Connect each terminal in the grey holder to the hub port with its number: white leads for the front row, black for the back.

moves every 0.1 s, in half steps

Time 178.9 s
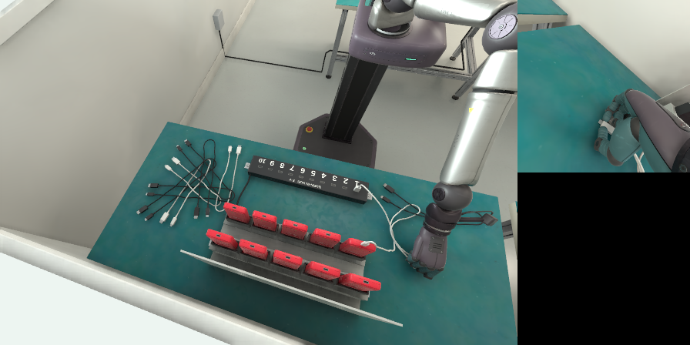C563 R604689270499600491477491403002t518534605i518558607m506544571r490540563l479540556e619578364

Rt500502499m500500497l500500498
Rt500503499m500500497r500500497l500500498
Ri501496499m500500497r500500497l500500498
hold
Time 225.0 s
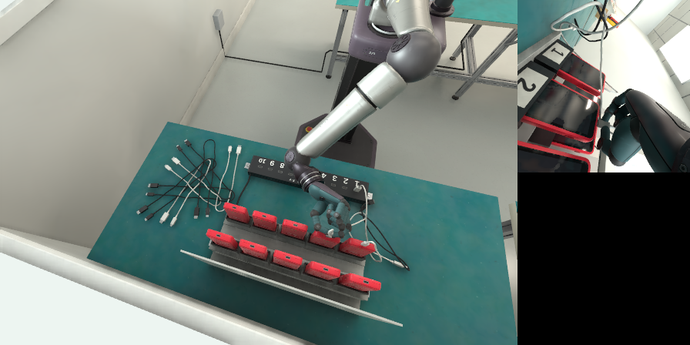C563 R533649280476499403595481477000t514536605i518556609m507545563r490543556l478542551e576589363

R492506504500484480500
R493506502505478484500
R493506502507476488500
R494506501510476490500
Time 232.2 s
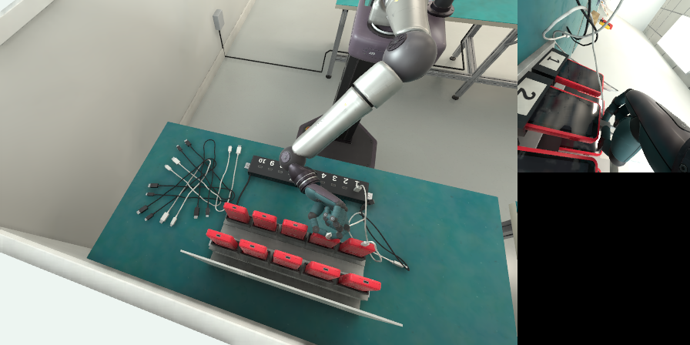C563 R533650279481513403595476478000t514537604i518556609m507545563r490543556l478542551e574590363

R497508500515496496500
R497508500514484505500
R499510502510480510500
R500510503502490514500
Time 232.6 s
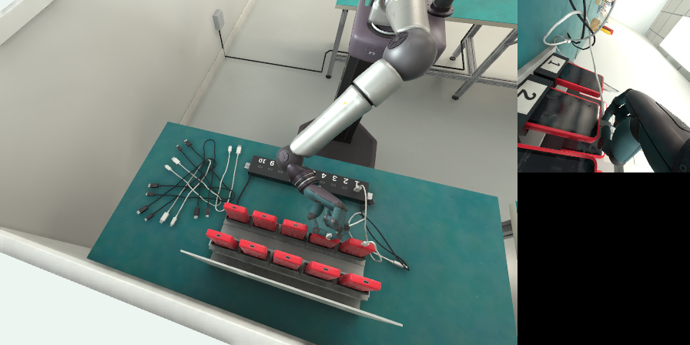C563 R533650279487519403596479483000t514537604i518556609m507545563r490543556l478542551e574589364

R499510504497502515500
R499510504494508505500
R496510505494508498500
R496508505495506494500
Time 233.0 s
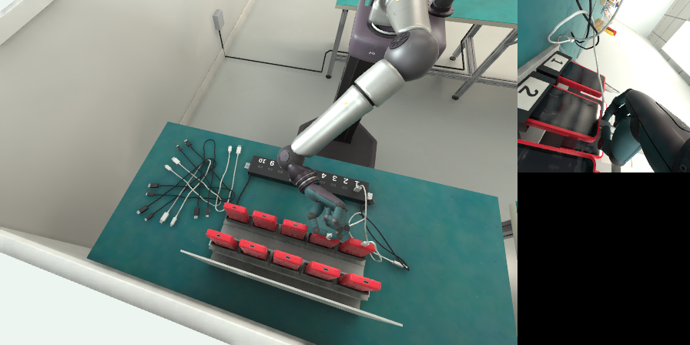C563 R533650279484515402596481481000t514537604i518556609m507545563r490543556l478542551e574589363

hold
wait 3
R498510503
R498512503
hold
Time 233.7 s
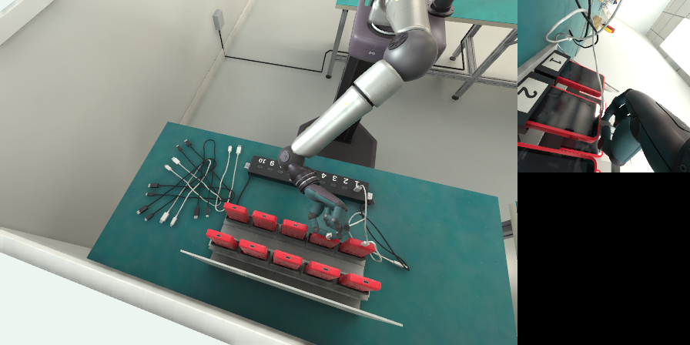C563 R533650279484514402596479481000t514537604i518556609m507545563r490543556l478542551e574589363

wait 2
R498504503
R499498502t506517492i505480486
R499498502500502500500t505511495i503487490m500499503r500499502l501499501
Rt504500501i500500496m500498507r500498506l500499503
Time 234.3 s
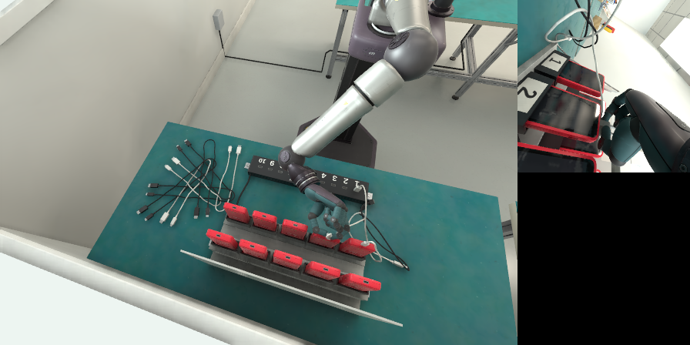C563 R533650279483515403596479481000t514537604i518556609m507545563r490543557l478542551e574589363

Rt503493503i499509498m500500508r500498505l500498504
Rt503491503i499510499m500499508r500499507
Rt503490503i499509500l501499505
R500496503t501495500i500504500r500499503l501499504
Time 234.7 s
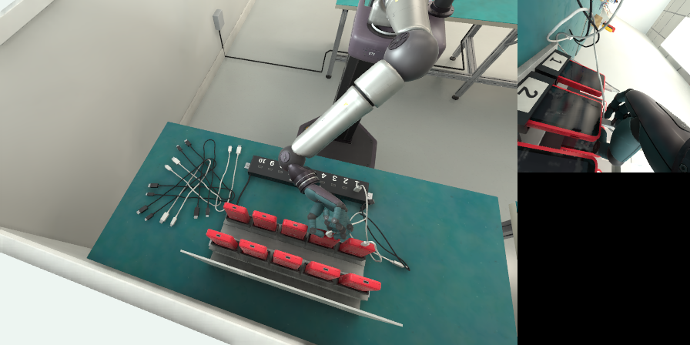C563 R533651279483515403596479480012t517528607i517567608m507543573r490540564l478540556e574589363

Rt500499499i500500501r500500502
Ri500499500r500500501
Ri500499500l500500501
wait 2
R502494514
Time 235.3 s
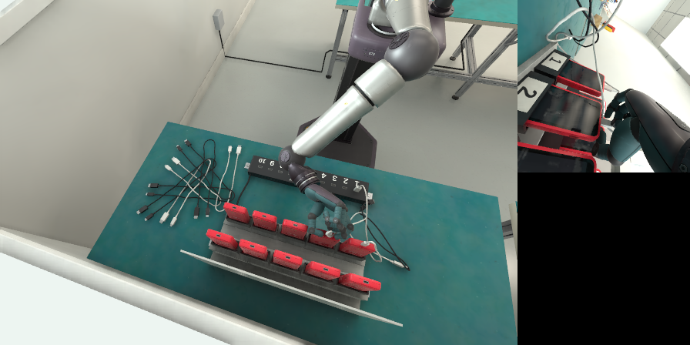C563 R533650279483514403596479480013t517527606i517567608m507543574r490540566l478539560e574588363

R505488526
R508476543
R509464556
R509450562
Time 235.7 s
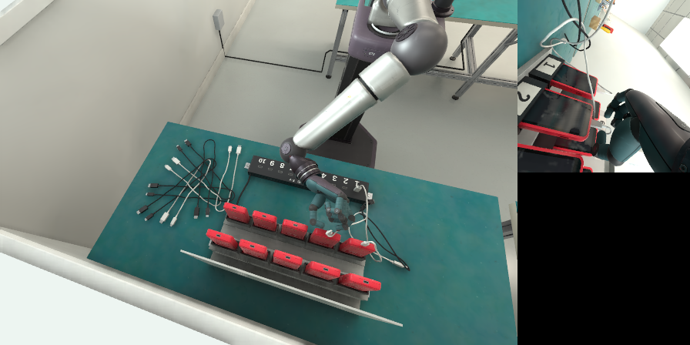C563 R534647285483515403596479480013t517527606i517567608m507543574r490540566l478539560e576585363

R509444559
R508456543
hold
R502488511
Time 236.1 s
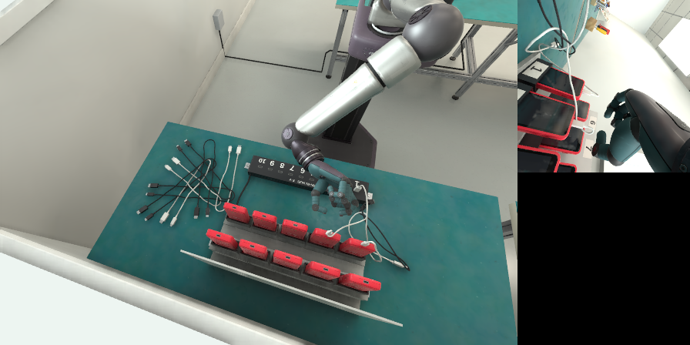C563 R535641291483514403596479480013t517527606i517567608m507543574r490540566l478539560e579577364

hold
hold
hold
R509478504508508499500
R519460504517516497500
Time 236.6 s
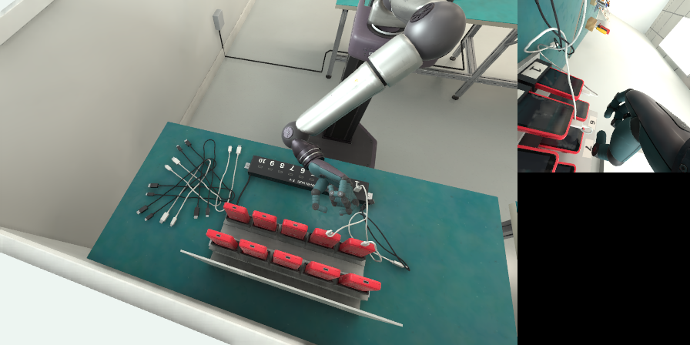C563 R535640291481516403595479478013t517527606i517567608m507543574r490540566l478539560e579576364

R533450502526526495500
R540456500532532491500
R546468494534536490500
R549478491534538488500
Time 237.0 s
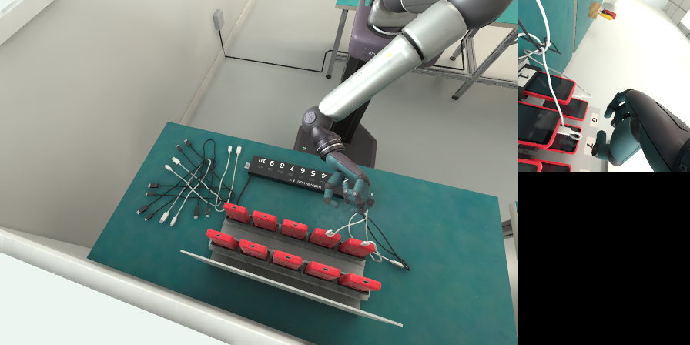C563 R540634291468532411590480460013t517527606i517567608m507543574r490540566l478539560e591563367

R554486488535538486500e595432533
R557494487535538483500e591440535
R559498484534538480500e583448536
R557502483533538479500e573454536
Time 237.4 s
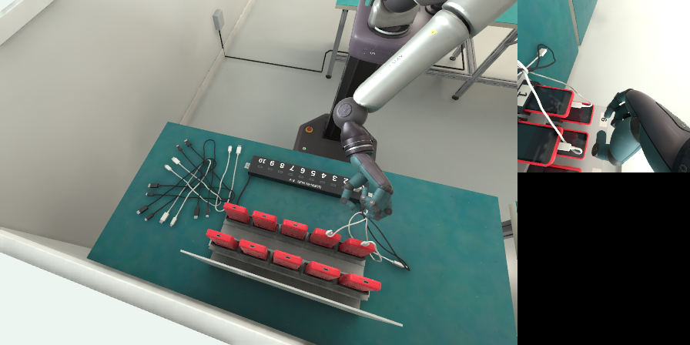C563 R548634289455550426578482440013t517527606i517567608m507543574r490540566l478539560e605553372

R559506481529538477500
R559510481528538476500
R558512478526538475500
R558514478526538475500
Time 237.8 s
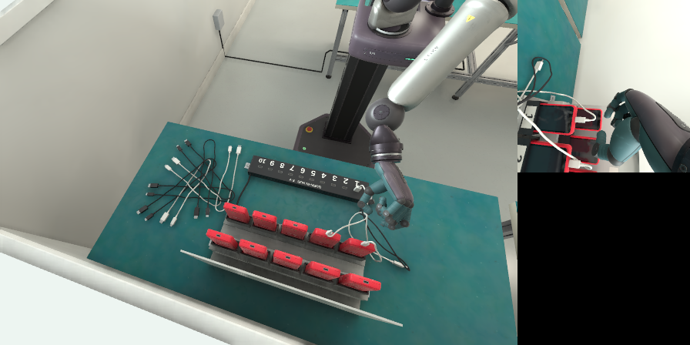C563 R557636286450566444562483424013t517527606i517567608m507543574r490540566l478539560e614547377

R557518477525536473500
R554520478523538472500
R554522478520538470500
R551524478518538469500
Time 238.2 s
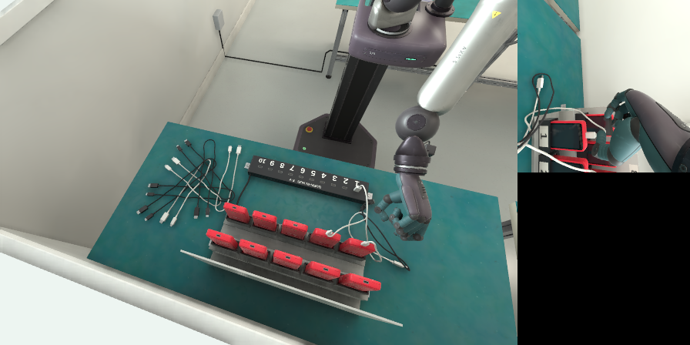C563 R566640283451579463544485411013t517527606i517567608m507543574r490540566l478539560e615544380

R551524478517538467500
R548526478515538466500
R547528477513538465500
R545530479510538466500
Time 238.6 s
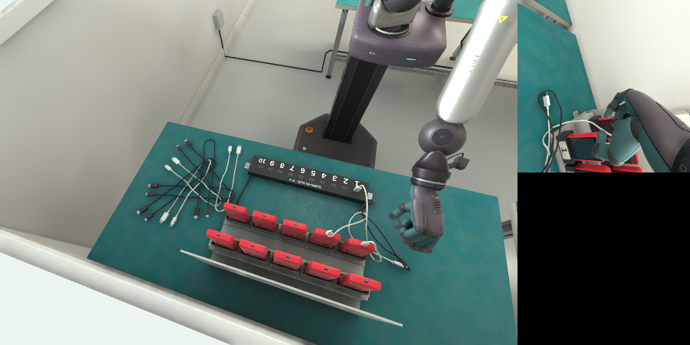C563 R573645280461589479522487403013t517527606i517567608m507543574r490540566l478539560e609543379

R544530480509538464500
R543532482507538463500
R540534482504538464500
R537538483503538462500
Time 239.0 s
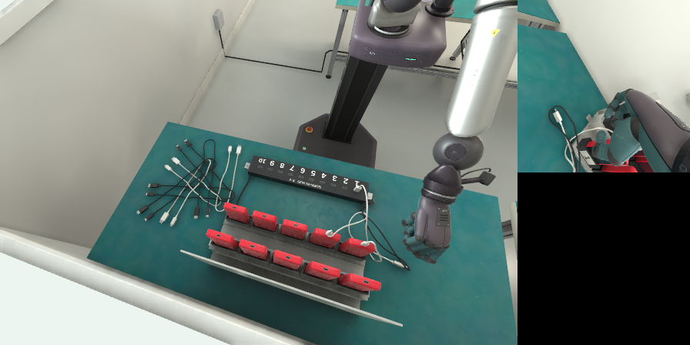C563 R580651277475596489500488401013t517527606i517567608m507543574r490540566l478539560e602545377

R533540485500538463500
R532542487499538464500
R528542489497538463500
R526546492494536464500
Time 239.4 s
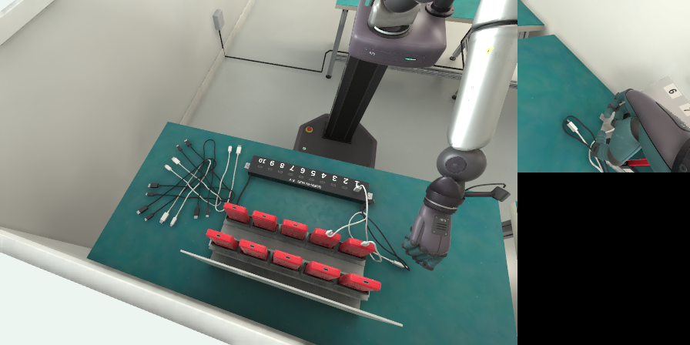C563 R586658275491599492478490403013t517527606i517567608m507543574r490540566l478539560e602550373

R523556492494534468500
R519564494493530472500
R514552495
hold
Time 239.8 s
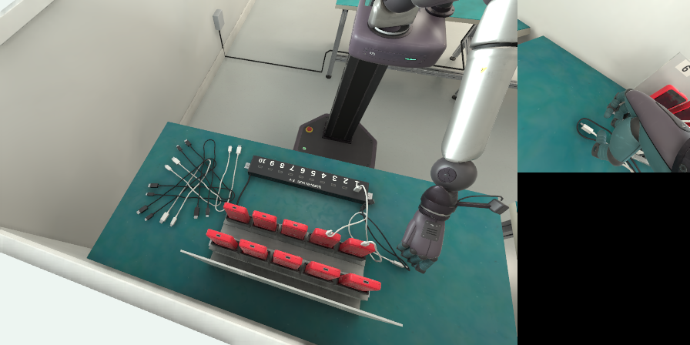C563 R590666273504599489463491408013t517527606i517567608m507543574r490540566l478539560e606557370

R502512501498504496500
hold
hold
hold
R497514490502514504500
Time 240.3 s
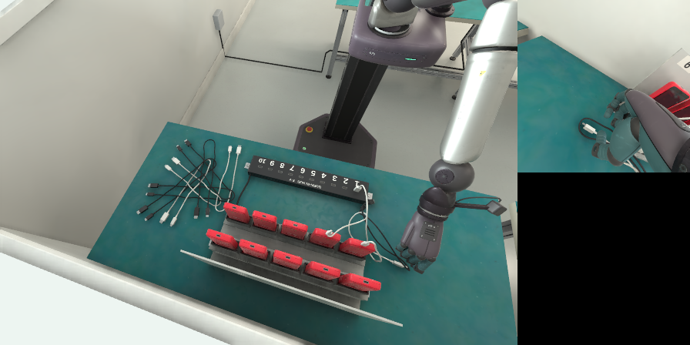C563 R590667273505599489462491408013t517527606i517567608m507543574r490540566l478539560e606558369

R498532479504528508500e549556481
R499554467506538509500e563590472
R500568463504538511500e557606470
R500570470504528508500
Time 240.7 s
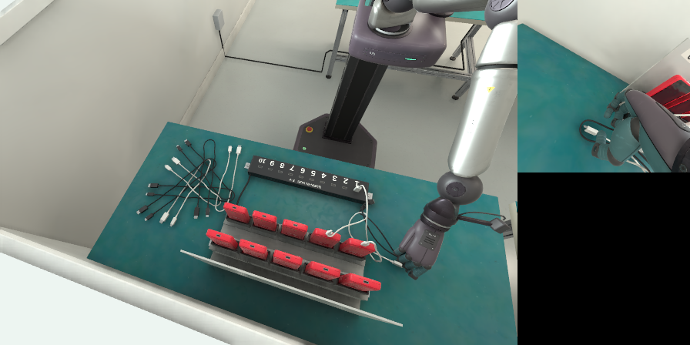C563 R589674269499600491448492415013t517527606i517567608m507543574r490540566l478539560e614568366

R501566478
R500546490500508503500
hold
hold
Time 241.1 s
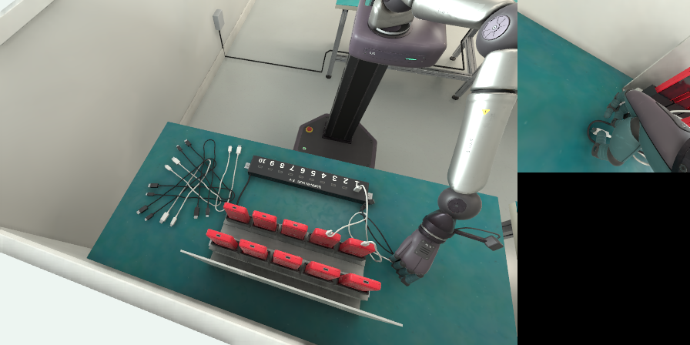C563 R589683266497600492442492419013t517527606i517567608m507543574r490540566l478539560e616578363

hold
hold
hold
Rt500505500i500495500
hold
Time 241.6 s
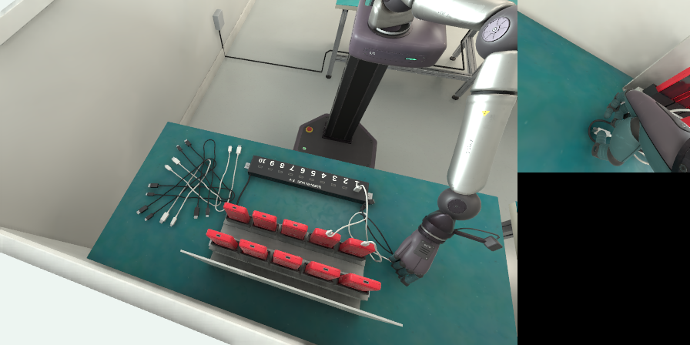C563 R589683266496600492442491419012t517528606i517566608m507543574r490540566l478539560e617579363

Ri500495500
Rt500502500i501495500
Ri501495500
Rt500502500i501495500
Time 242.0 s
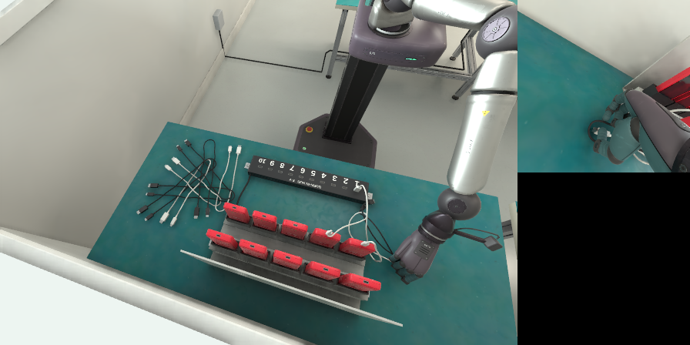C563 R589683266496600492442491419004t517532606i518559608m507543574r490540566l478539560e617579363

Rt500503500i500495500
Rt500504500i500495500
Rt500504500i500495500
Rt500503500i501495499
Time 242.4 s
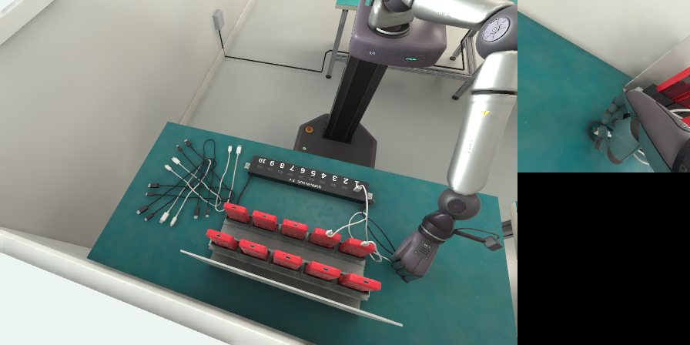C563 R589683266496600492442491419000t517536606i519553608m507543574r490540566l478539560e617579363

Rt500503500i501495499
Rt500503500i501495499
Rt500505500
Rt500503499i500499499
Rt500504497i500496496r500500499l500500499
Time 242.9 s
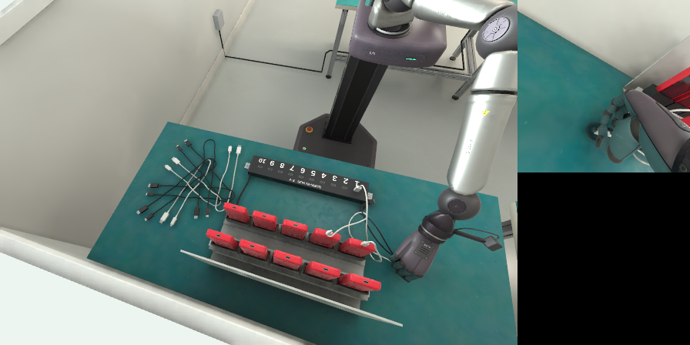C563 R589683266496600492442491419000t517538608i519551609m507543574r490540566l478539560e617579363

Rt501508495i501492494m500500497r500500497l501500497
Rt501510494i502490493
Rm500500497r500500497l501501497
Ri500491494m500500497r500500497l501501497
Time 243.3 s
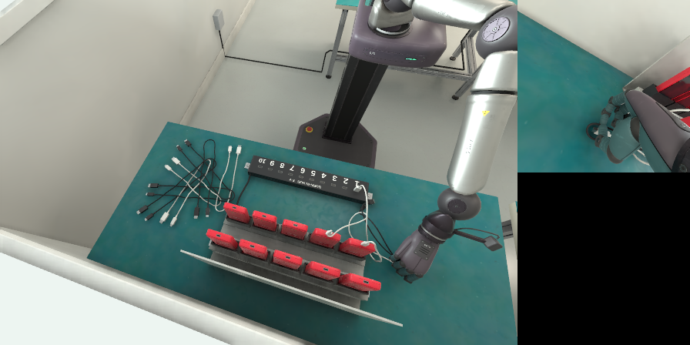C563 R589683266496600492442491419000t518538607i521551608m507543571r490540563l479539557e617579363

Rm500500497r500500497
Rm500500497r500500497l500500498
Rm500500497r500500497l500500498
Rm500500497l500500498
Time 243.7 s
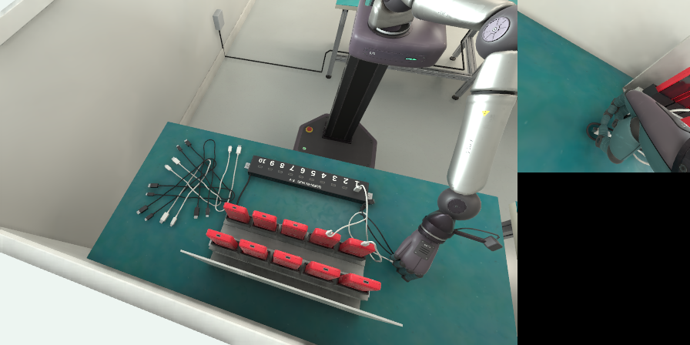C563 R589683266496600492442491419000t517538607i519551608m507543567r490540559l479540553e617579363

Rm500500497r500501497l500501498
hold
R505486504500496500500m500501498
R514462505500490500500r500501499l500501499
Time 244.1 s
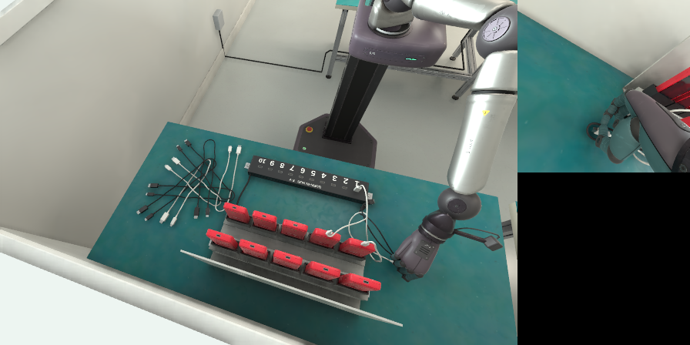C563 R590682266496600492443492418000t517538607i519551608m507544564r490541557l479541551e617579363

R527444510498486499500m500501499
R542440514498484499500r499501499
R553450519500486500500r499502499
R562466523500488500500
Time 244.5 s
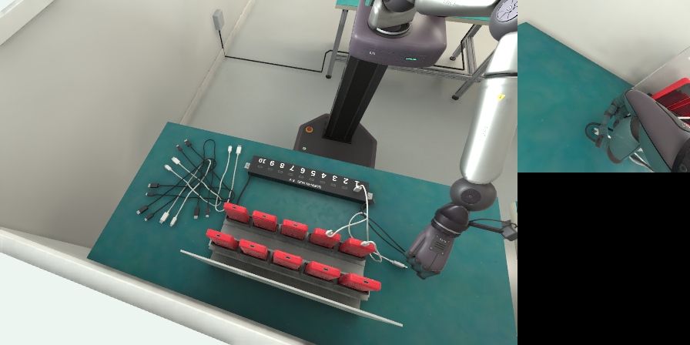C563 R596674268497600491449491414000t517538607i519551608m507545563r490543556l478542551e618571366

R570482527500490500500
R576492529500490500500
R580498529500490500500
R582500530500492500500
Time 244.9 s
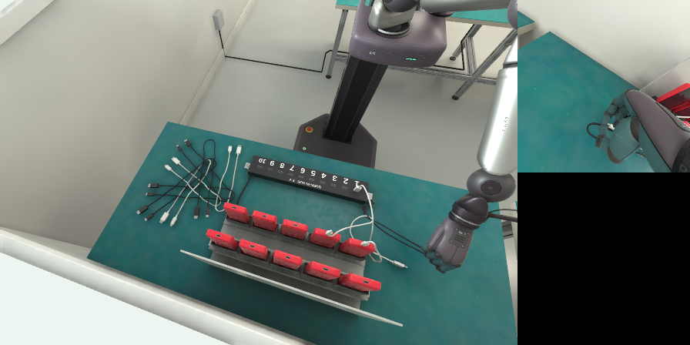C563 R607673272498600491454491412000t517538607i519551608m507545563r490543556l478542551e625567369

R581502532500492500500
R583504532500490500500
R585506533500490500500
R585508533500488500500
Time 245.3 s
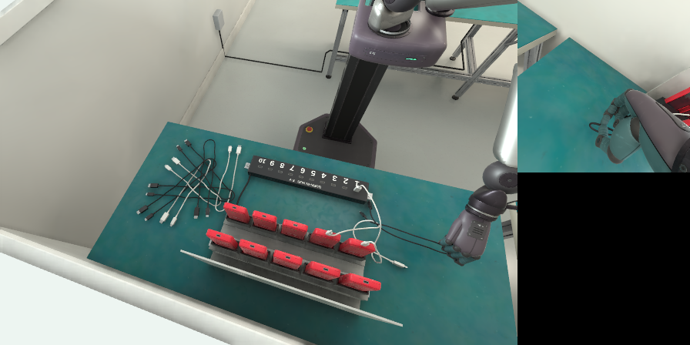C563 R620674276498600491458491410000t518538607i519551608m507545563r490543556l478542551e634566373

R584510534500488500500
R583512536500486500500
R569510531500488500500
R546506522
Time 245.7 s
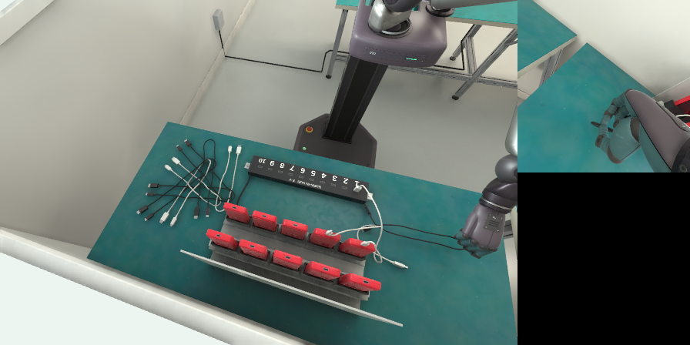C563 R632676281498600491464491407000t518538607i519551608m507545563r490543556l478542551e642567377

hold
hold
hold
hold
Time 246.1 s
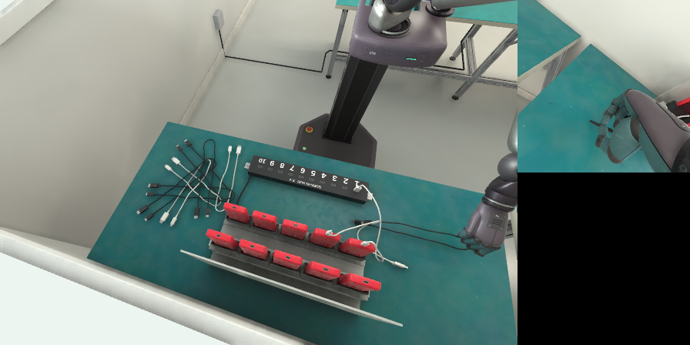C563 R634676281498600491465491407000t518538607i519551608m507545563r490543556l478542551e643567378

hold
hold
hold
hold
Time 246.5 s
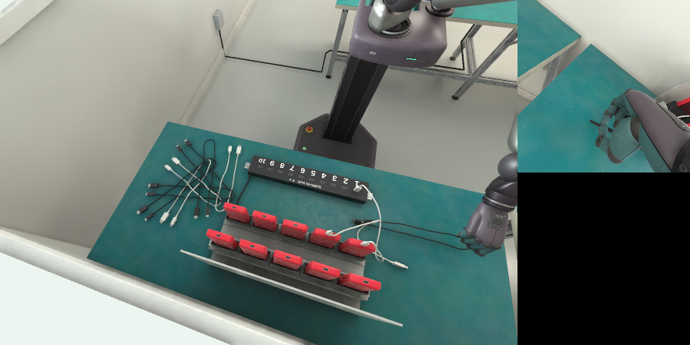C563 R634676281498600491465491407000t518538607i519551608m507545563r490543556l478542551e643567378

hold
hold
hold
hold
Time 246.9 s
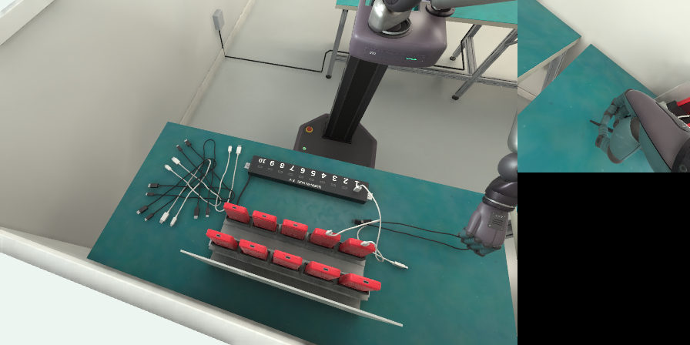C563 R634676281498600491465491407000t518538607i519551608m507545563r490543556l478542551e643567378

hold
R519490501
R539480501
R557474500
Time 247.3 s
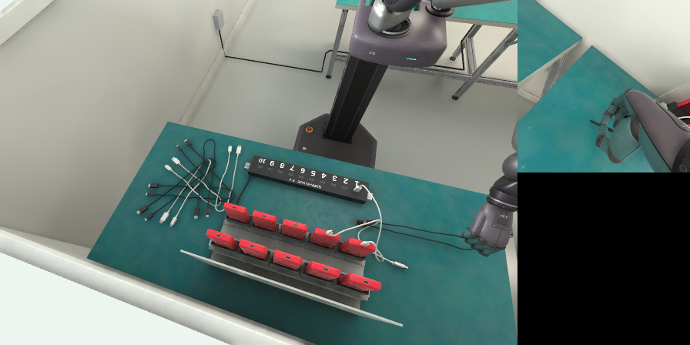C563 R637675281499600491465491407000t518538607i519551608m507545563r490543556l478542551e644567379

R564474500
R563480499
R563490499
R560502499
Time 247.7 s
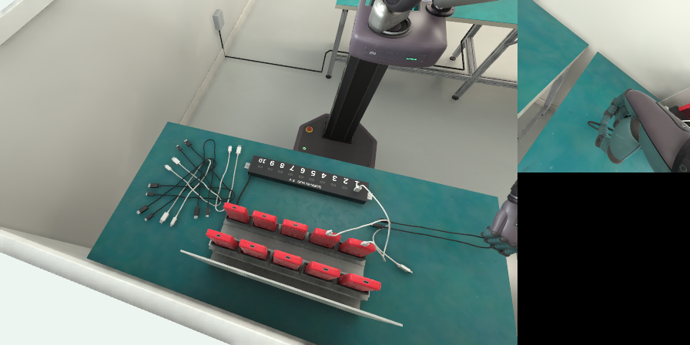C563 R647672281498600491465491407000t518538607i519551608m507545563r490543556l478542551e647567381

R558514498
R557524497
R557532497
R555540496
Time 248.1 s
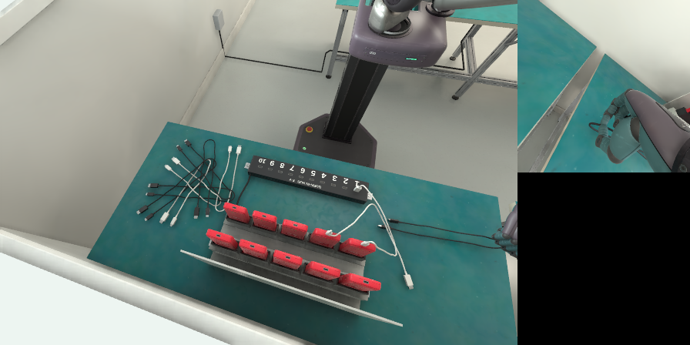C563 R656676280498600491465491407000t518538607i519551608m507545563r490543556l478542551e650572381

R552540496
R538530498
hold
R509506502
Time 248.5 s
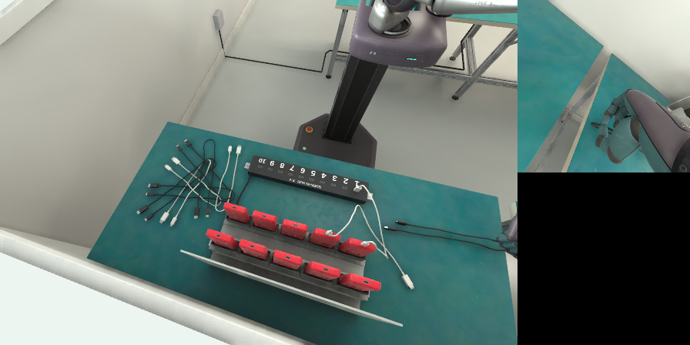C563 R662681279498600491465491407000t518538607i519551608m507545563r490543556l478542551e652579380

hold
hold
hold
hold
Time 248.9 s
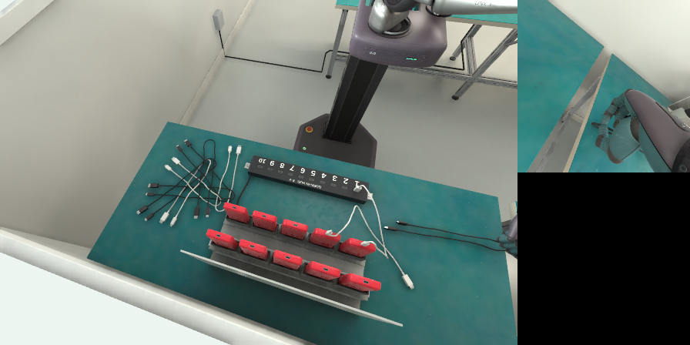C563 R662681279498600491465491407000t518538607i519551608m507545563r490543556l478542551e652579380

hold
hold
hold
hold
hold
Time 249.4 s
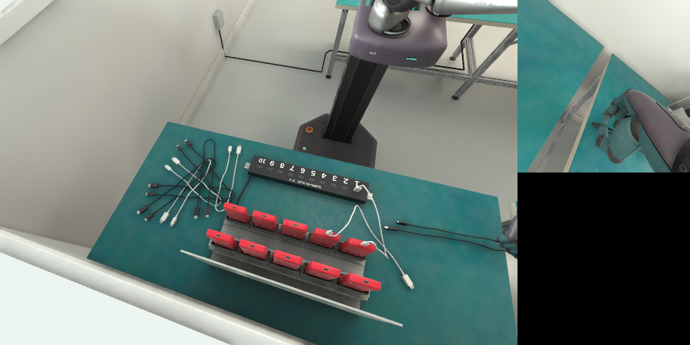C563 R662681279498600491465491407000t518538607i519551608m507545563r490543556l478542551e652579380

R491510508
R485522514t501509495e498508496
R485524514t500503497i500499497m500500502r500499502l500499501e500510497
Rt499491500i498513500m499500504r500499503l501498505
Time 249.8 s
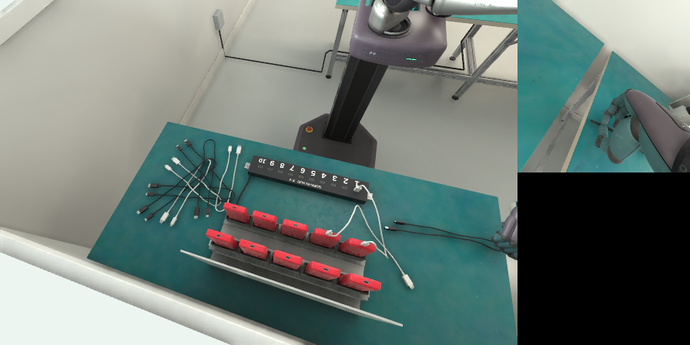C563 R660684280498600491465491407000t517538606i519552608m507544564r490543557l478541551e652580380

Rt499485499i497522500m499500507r500498508l500499506
Rt499483501i498518500m500499505r500499505l501498507
Rt500489501i499512499m500500506
Rt500495500m500500505r500500502
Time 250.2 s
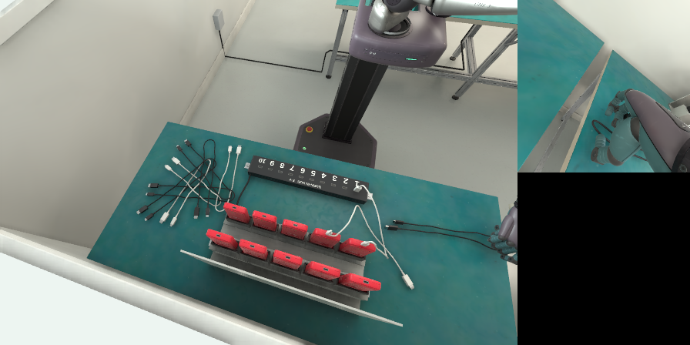C563 R660684281498600491465491407023t517521607i517573607m506544572r490541563l479539559e652580380

Rm500500504l500500501
R499494502i500501501r500500502
R499478502
R498456503r500499501
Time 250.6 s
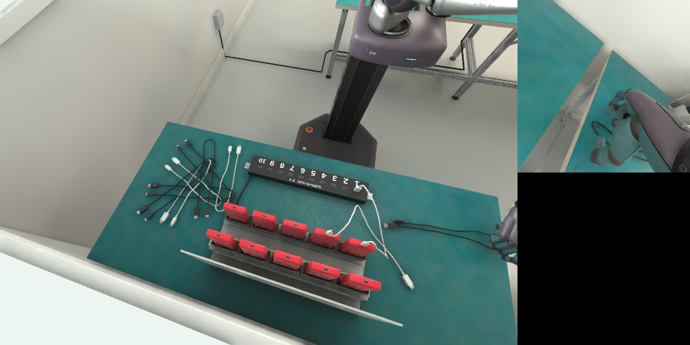C563 R660683281498600491465491407024t517520606i517575608m506544575r490541565l478539560e652580380

R488424506r500499501
R481402509
R481416509
hold
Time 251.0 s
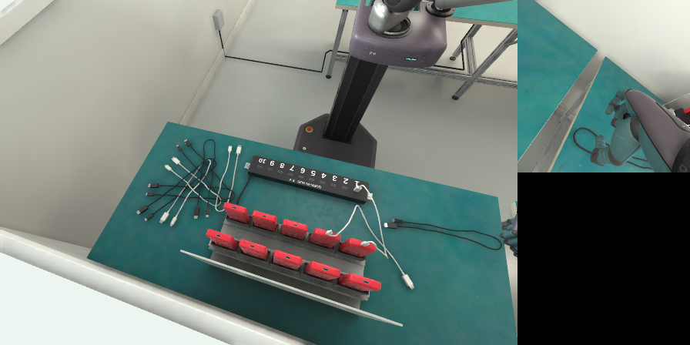C563 R658671281499600491465491407024t517520606i517575608m506544575r490540566l478539560e651570382

hold
hold
hold
hold
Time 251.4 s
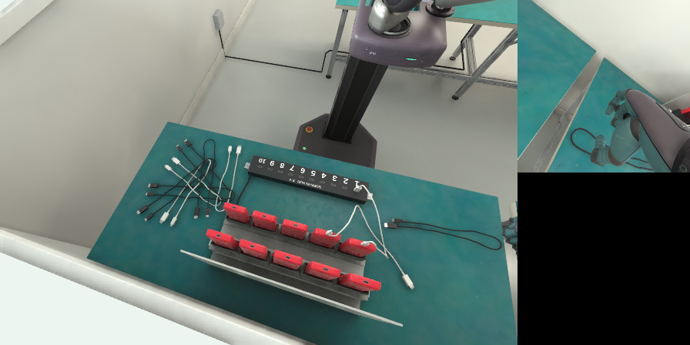C563 R658670282498600491465491407024t517520606i517575608m506544575r490540566l478539560e650567383

hold
hold
hold
hold
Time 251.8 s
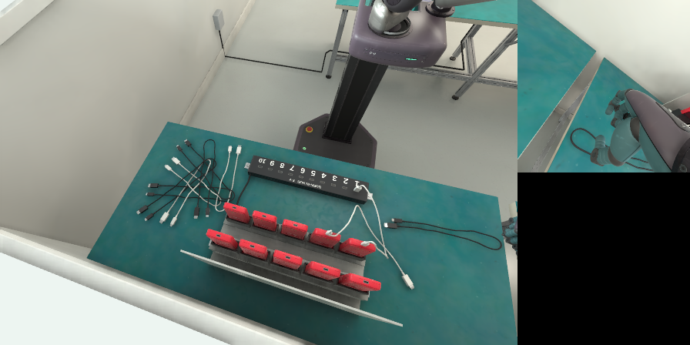C563 R658670282498600491465491407024t517520606i517575608m506544575r490540566l478539560e650567383

hold
hold
hold
R502456511t500504500i500495500
